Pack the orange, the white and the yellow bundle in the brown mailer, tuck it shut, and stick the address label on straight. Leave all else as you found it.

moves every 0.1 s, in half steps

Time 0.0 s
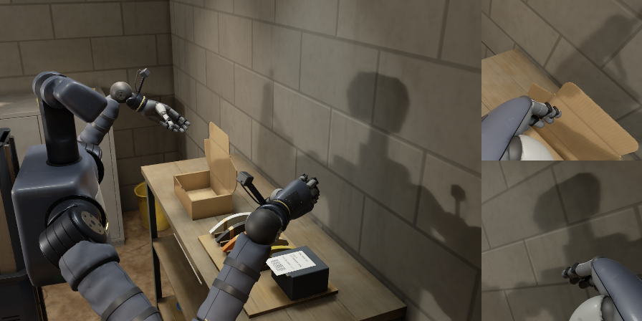C522 R527620517490540591586457528096t515488623i521606624m504606625r487607622l472604602e470666422 L446622656574550455466470411096t515512623i521394624m504394625r487393622l472396602e353655644

hold
R500496500 L500496500
R500488500e500488500 L500488500e500488500
R500478500e498476499 L500476500e498476499
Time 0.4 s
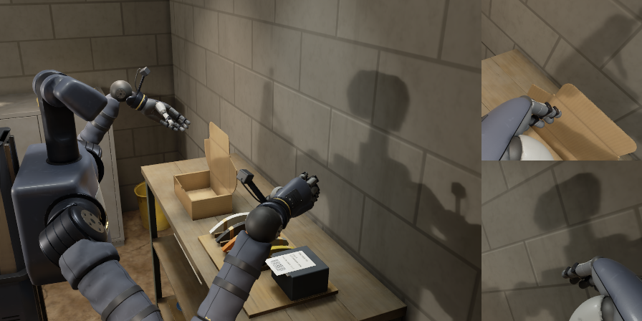C522 R527618517490540591586457528096t515488623i521606624m504606625r487607622l472604602e471665422 L446620656574550455466470411096t515512623i521394624m504394625r487393622l472396602e353654644

R498466499e498466499 L500466500e498466499
R498456499e502460501 L498456499e502460501
R500448500e506452502 L500448500e504452505
R500452500e503456500 L500452500e502454504
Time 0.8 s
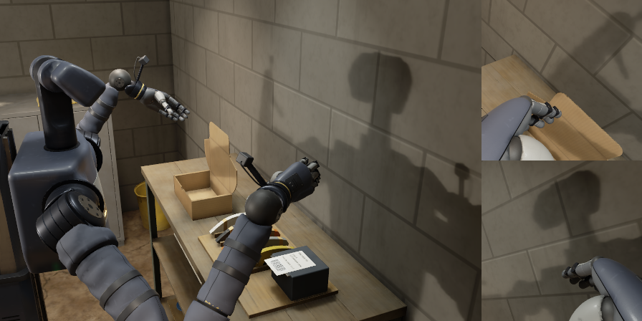C522 R527608517490540591586457528096t515488623i521606624m504606625r487607622l472604602e471656422 L446610656574550455466471411096t515512623i521394624m504394625r487393622l472396602e353645645

R500460500e500460500 L500460500e500460500
R500460500e500460500 L500462500e498462499
R500458500e500460500 L500460500e500460500
R500458500e500458500 L500458500e500458500
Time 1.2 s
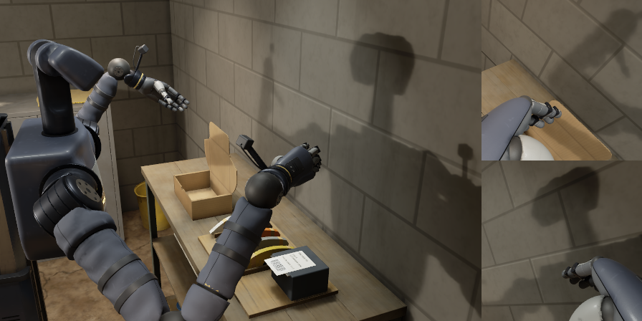C522 R527600517490540591586457528096t515488623i521606624m504606625r487607622l472604602e471647422 L446601656574550455466470411096t515512623i521394624m504394625r487393622l472396602e353636645

R500458500e500458500 L500456500e500458500
R500460500e498460499 L498460499e498460499
R500460500e500460500 L498462499e498462499
R500460500e500460500 L500460500e500460500
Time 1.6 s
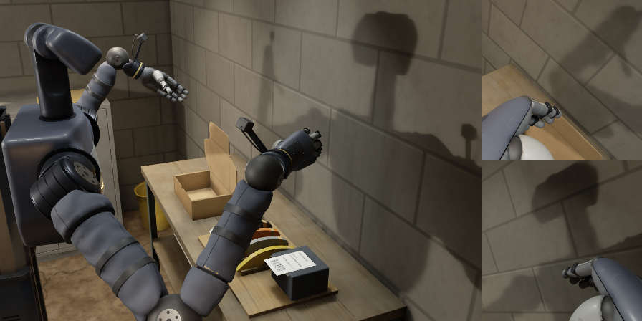C522 R527592517490540591586457528096t515488623i521606624m504606625r487607622l472604602e471638422 L446594656574550455466470411096t515512623i521394624m504394625r487393622l472396602e353627645

R500460500e500460500 L500460500e500460500
R500462500e498462499 L500460500e500462500
R500460500e500462500 L500460500e500462500
R498462499e500462500 L500462500e500462500
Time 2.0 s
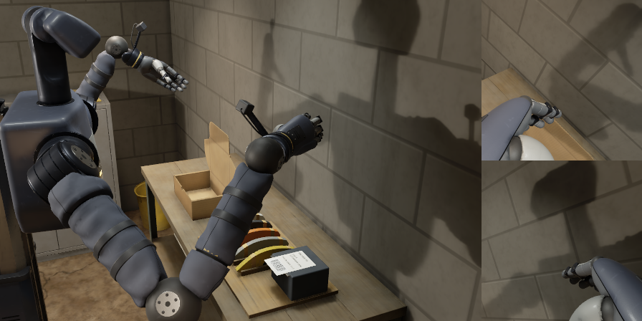C522 R527582517490540591586457528096t515488623i521606624m504606625r487607622l472604602e471629422 L446584656574550455466470411096t515512623i521394624m504394625r487393622l472396602e354619645

R498464499e498464499 L500464500e498464499
R500464500e498462499 L500464500e498464499
R500466500e497464500 L500466500e498466496
R500476500e493470499 L500476500e496472495
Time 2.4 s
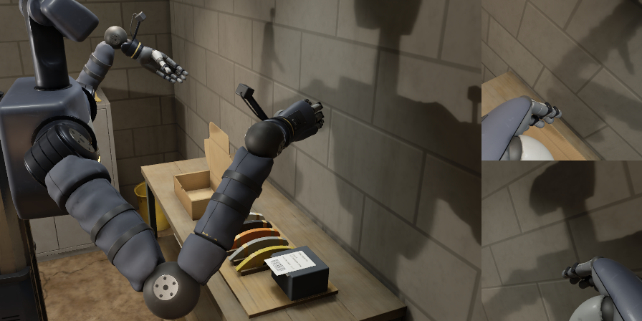C522 R527574517490540591586457528096t515488623i521606624m504606625r487607622l472604602e471621422 L446576656574550455466470411096t515512623i521394624m504394625r487393622l472396602e353610644

R500488500e496484499 L500488500e498486496
hold
hold
hold
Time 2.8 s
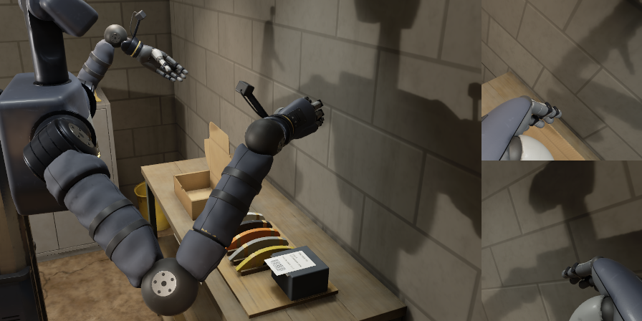C522 R527574517490540591586457528096t515488623i521606624m504606625r487607622l472604602e470619422 L446576656574550455466470411096t515512623i521394624m504394625r487393622l472396602e353609644

hold
hold
B500500498
B500500491
B500500482
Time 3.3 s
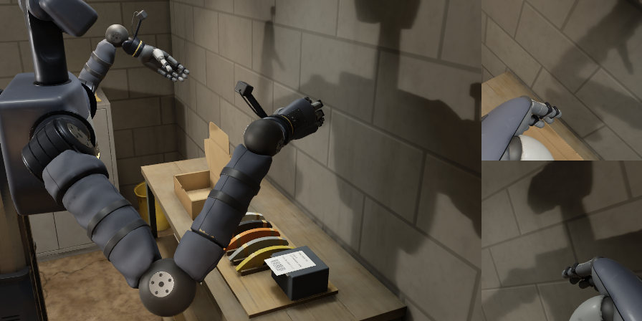C522 R527574515491540591586457527096t515488623i521606624m504606625r487607622l472604602e470619421 L448576656574550454465470411096t515512623i521394624m504394625r487393622l472396602e354609644

B500500472
R501500496 L502498497 B500500464
B500500456
L502498497 B500500449
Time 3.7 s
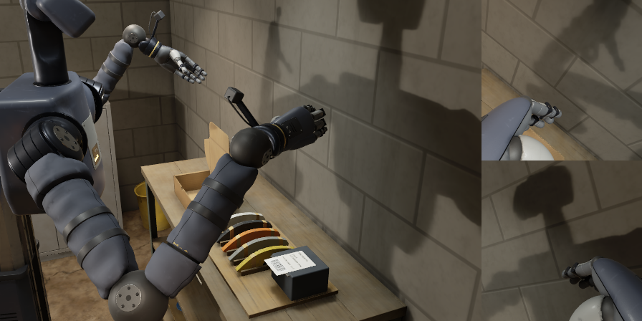C522 R526574498502540592589457517096t515488623i521606624m504606625r487607622l472604602e459619412 L464576647568550446455470416096t515512623i521394624m504394625r487393622l472396602e368609647

R499498497 B500500443
B500500437
B500500431
B500500426
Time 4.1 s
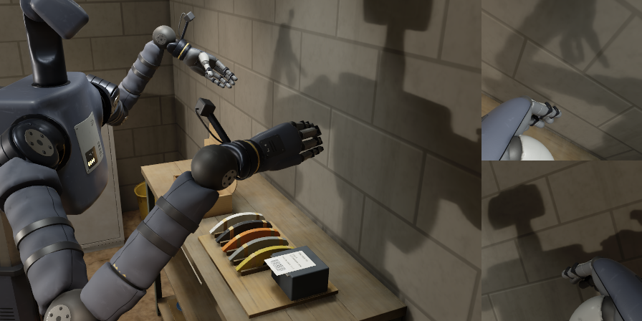C522 R519574470520540589590457499096t515488623i521606624m504606625r487607622l472604602e438619400 L488576628556550434439470426096t515512623i521394624m504394625r487393622l472396602e393609647

B500500423
L501500498 B500500421
R498500500 B500500419
B500500418
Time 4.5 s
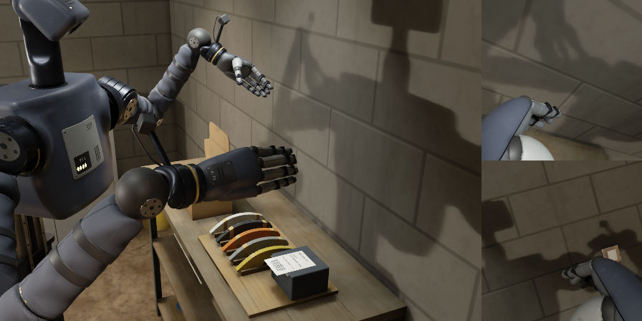C522 R507574442538540583588457480096t515488623i521606624m504606625r487607622l472604602e409619390 L510576604541550424425470441096t515512623i521394624m504394625r487393622l472396602e424608641

B500500418
B500500419
B500500422
B500500425
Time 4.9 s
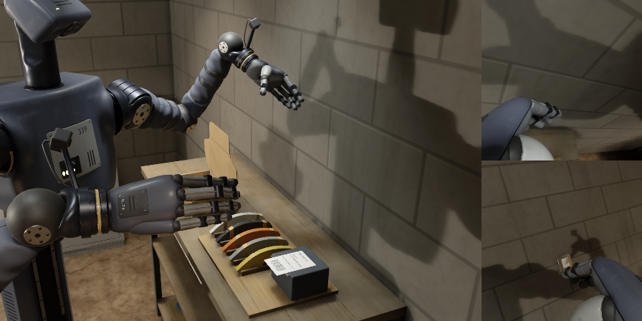C522 R482574412559540570580457457096t515488623i521606624m504606625r487607622l472604602e378619388 L529576566519550415412470463096t515512623i521394624m504394625r487393622l472396602e453608628

B500500430
B500500435
B500500441
L499498502 B500500447
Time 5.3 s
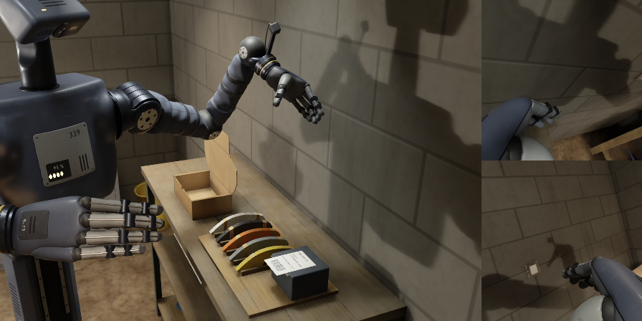C522 R460574395572540557570457442096t515488623i521606624m504606625r487607622l472604602e352619391 L536576537502550413406470481096t515512623i521394624m504394625r487393622l472396602e474608612

B500500454
R503500501 B500500462
L501500502 B500500471
B500500480
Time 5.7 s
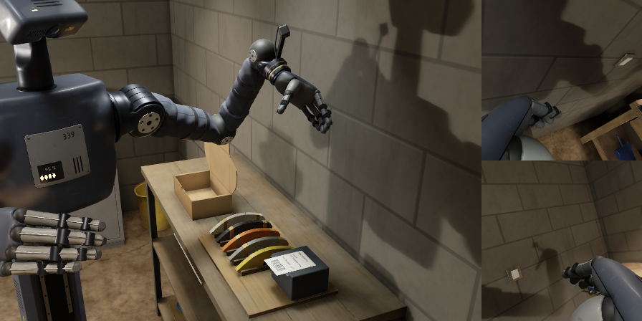C522 R447574387577540549563457435096t515488623i521606624m504606625r487607622l472604602e338619396 L537575521493550414405471491096t515512623i521394624m504394625r487393622l472396602e485608600

R501498502 L500500504 B500500489
R502498504 L500500504 B498500496
B490500500
L499500503 B477500500
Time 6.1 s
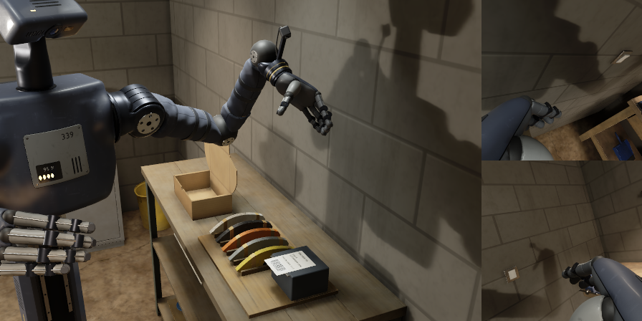C522 R445574388578540548563458434096t515488623i521606624m504606625r487607622l472604602e335619398 L536576521491550414405470492096t515512623i521394624m504394625r487393622l472396602e485609599

B464500500
B453500500
B445500500
B440500499
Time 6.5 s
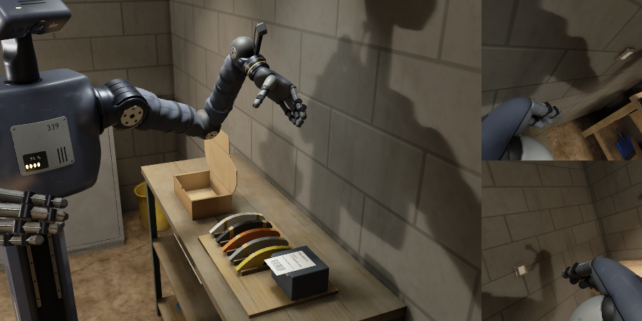C522 R430573405578540548562457435096t515488623i521606624m504606625r487607622l472604602e322619412 L521575538492550414405470492096t515512623i521394624m504394625r487393622l472396602e473609614

B438500499
B439500499
B444500499
B452500499
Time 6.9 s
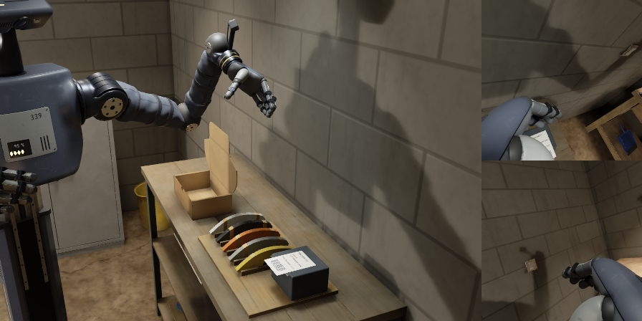C522 R412573425578540548562457434096t515488623i521606624m504606625r487607622l472604602e305619432 L504575557491550414405471493096t515512623i521394624m504394625r487393622l472396602e456609633

B462500499
B474500500
B487500500
B497500502
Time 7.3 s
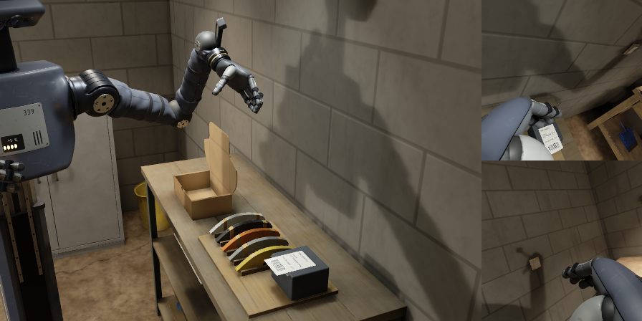C522 R406573432578540548562457434096t515488623i521606624m504606625r487607622l472604602e296619442 L498575565491550414405471493096t515512623i521394624m504394625r487393622l472396602e448609642

R505504493 B501500508
B501500517
B500500525
R499496507 L497498508 B499500532
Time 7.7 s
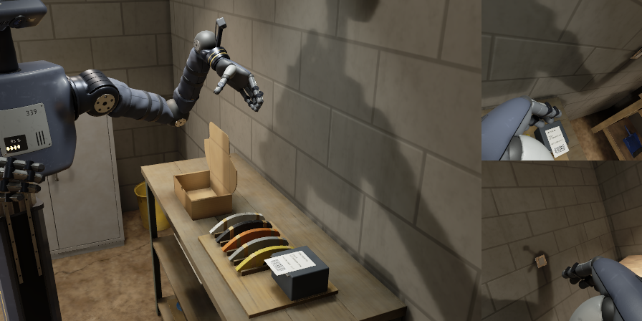C522 R414574434575540552566457438096t515488623i521606624m504606625r487607622l472604602e302619440 L498576572496550414405470487096t515512623i521394624m504394625r487393622l472396602e444609646

B499500538
R503500501 B500500545
B501500551
B500500557
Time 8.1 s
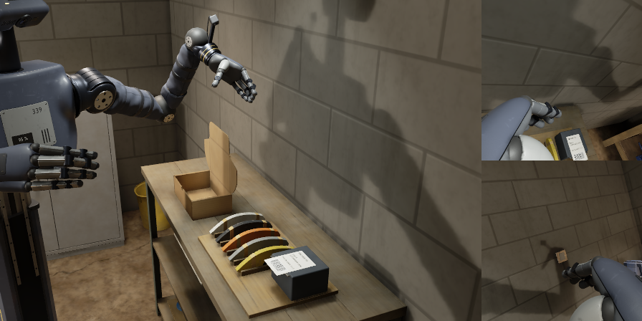C522 R431574445567540562574457448096t515488623i521606624m504606625r487607622l472604602e318619435 L495575594508550414408470474096t515512623i521394624m504394625r487393622l472396602e432609659

R501500502 L501500502 B500500562
L497500505 B500500567
B500500571
B500500575
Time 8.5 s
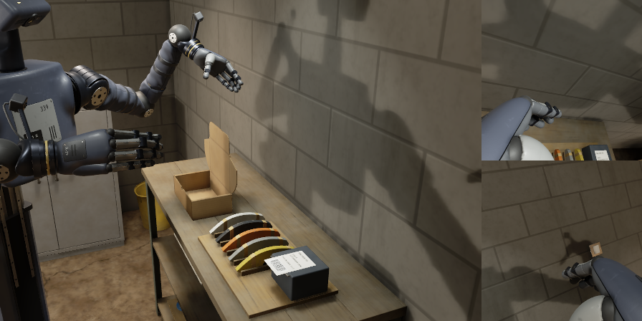C522 R453574466553540575583457464096t515488623i521606624m504606625r487607622l472604602e344619432 L484576625526550417415470456096t515512623i521394624m504394625r487393622l472396602e410609674

L500500500 B500500578
R500500500 B500500581
B500500582
B500500583
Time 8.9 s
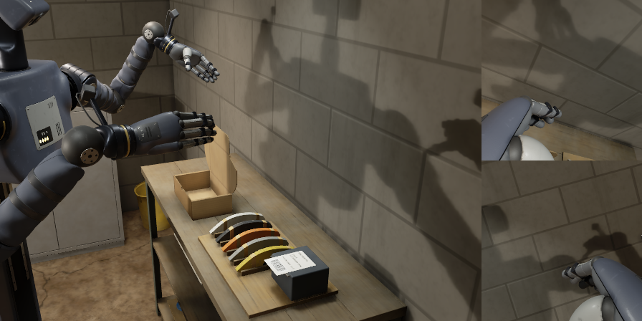C522 R473574495533540585589457485096t515488623i521606624m504606625r487607622l472604602e375619436 L465576657545550426429470436096t515512623i521394624m504394625r487393622l472396602e381609687

B500500584
R500500500 B500500584
B500500583
B500500580
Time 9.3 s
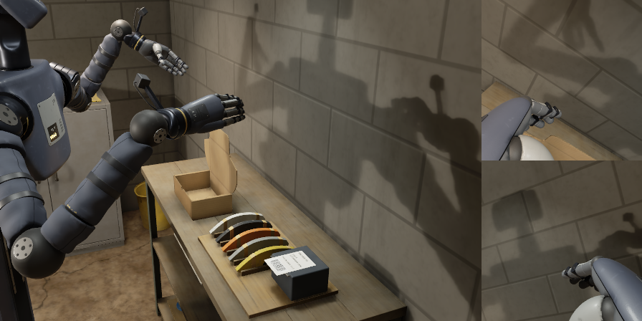C522 R485574530511540591590457508096t515488623i521606624m504606625r487607622l472604602e405619447 L437576684562550440447470421096t515512623i521394624m504394625r487393622l472396602e348609692

B500500578
B500500575
B500500571
B500500566
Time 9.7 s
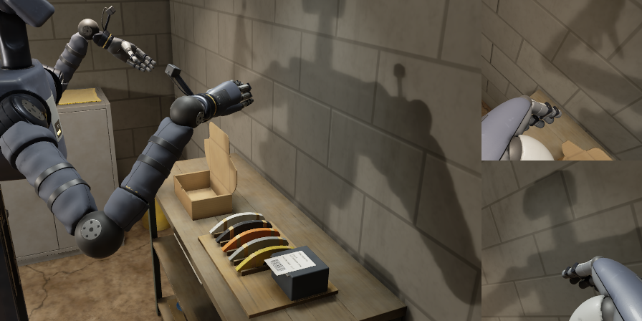C522 R488574561490540591586457528096t515488623i521606624m504606625r487607622l472604602e429619464 L407576701574550455466470411096t515512623i521394624m504394625r487393622l472396602e318609689

R500500497 B500500561
B500500556
L501498499 B500500550
B500500544
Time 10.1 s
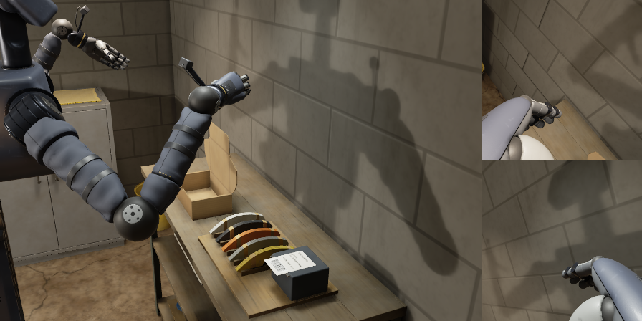C522 R486574585475540588580457542096t515488623i521606624m504606625r487607622l472604602e445619480 L383575709580550468481470406096t515512623i521394624m504394625r487393622l472396602e297609683

L501500499 B500500537
R500500497 L501500499 B500500530
B500500523
B500500516
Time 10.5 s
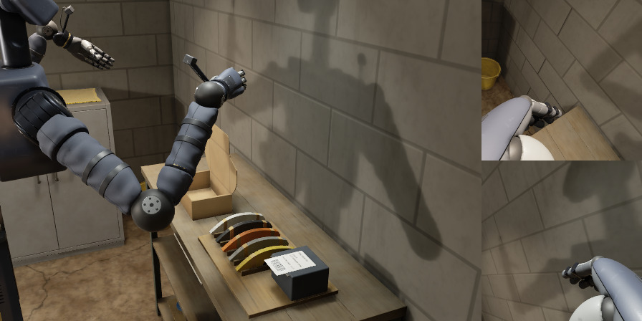C522 R483574597468540586576457548096t515488623i521606624m504606625r487607622l472604602e452619490 L371576712583550475489470405096t515512623i521394624m504394625r487393622l472396602e285609678

R502500496 L504500499 B500500508
hold
R502500499
hold
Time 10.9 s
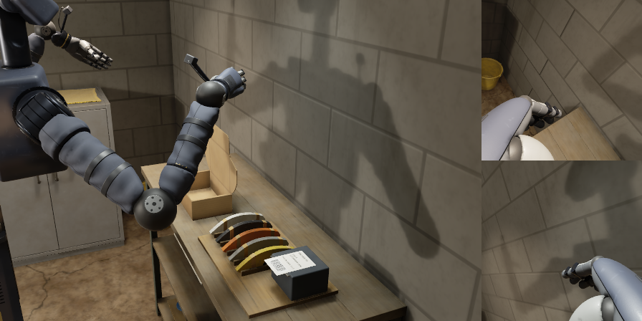C522 R483574597467540586576457549096t515488623i521606624m504606625r487607622l472604602e453619491 L370576712583550476490470405096t515512623i521394624m504394625r487393622l472396602e283609677

hold
hold
E490500
E464501
E432501
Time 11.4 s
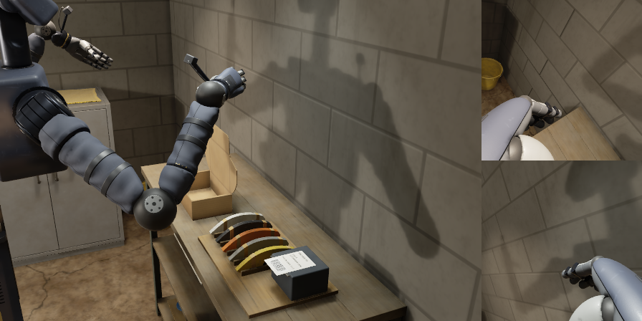C522 R483574597467540586576457549096t515488623i521606624m504606625r487607622l472604602e453619491 L370576712583550476490470405096t515512623i521394624m504394625r487393622l472396602e283609677

E408502
E401502
E416502
E447501
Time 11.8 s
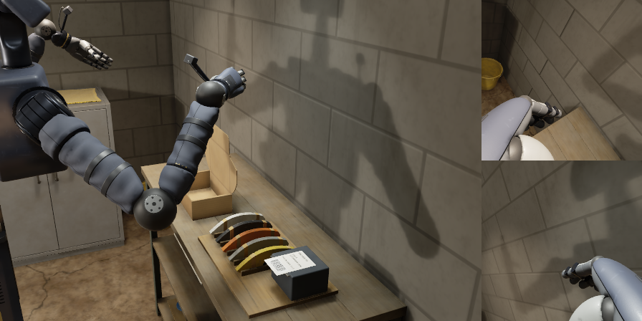C522 R483574597467540586576457549096t515488623i521606624m504606625r487607622l472604602e453619491 L370576712583550476490470405096t515512623i521394624m504394625r487393622l472396602e283609677

hold
hold
hold
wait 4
R500498500502500501500
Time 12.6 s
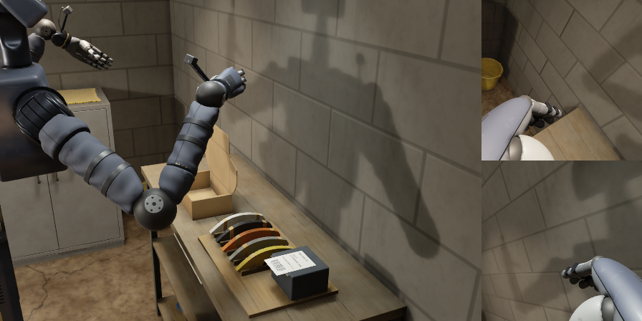C522 R483574597467540586576457549096t515488623i521606624m504606625r487607622l472604602e453619491 L370576712583550476490470405096t515512623i521394624m504394625r487393622l472396602e283609677

R499496502505500504500
R498492506507500509500
R494486508511498515500e500504504
R494480510516498519500e500504506
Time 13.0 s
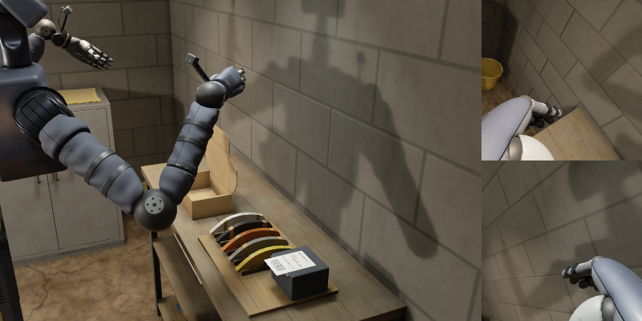C522 R483572598464533587579460547096t515488623i521606624m504606625r487607622l472604602e453620492 L370576712583550476490470405096t515512623i521394624m504394625r487393622l472396602e283609677

R494476510521498524500e498508510
R494472510523498529500e497512512
R494468510527496535500e497514514
R494464508532494539500e495516517
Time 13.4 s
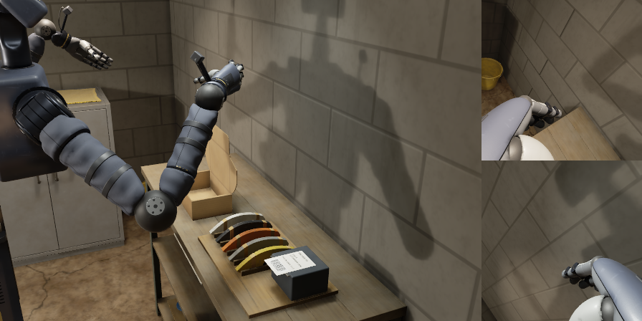C522 R481565601458509590585470543096t515488623i521606624m504606625r487607622l472604602e452622495 L370576712583550476490470405096t515512623i521394624m504394625r487393622l472396602e283609677

R497462507534492544500e494518519
R498460504539488548500e494518521
R500458500541486553500e492520520
R504456495544484557500e492520525
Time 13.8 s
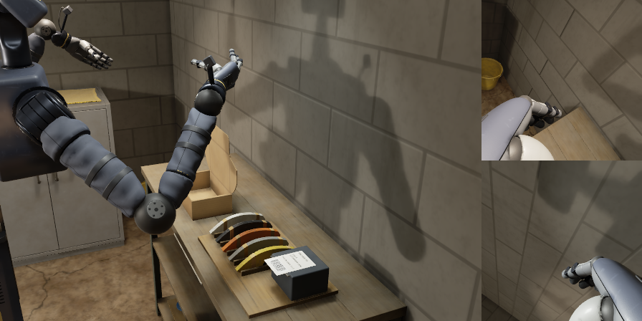C522 R481556602455474585589487544096t515488623i521606624m504606625r487607622l472604602e451626499 L370576712583550476490470405096t515512623i521394624m504394625r487393622l472396602e283609677

R508456490547480558500e491522527
R513460484550476562500e489522528
R517466479551472564500e487524527
R522472472555468566500
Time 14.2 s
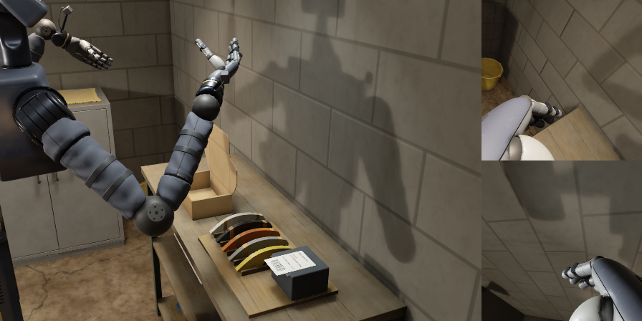C522 R484544597468424556580511560096t515488623i521606624m504606625r487607622l472604602e448631505 L370576712583550476490470405096t515512623i521394624m504394625r487393622l472396602e283609677

R526478468559464567500
R531486465563462569500e486522529
R534498464565458568500e483522530
R539512464569456565500e480524533
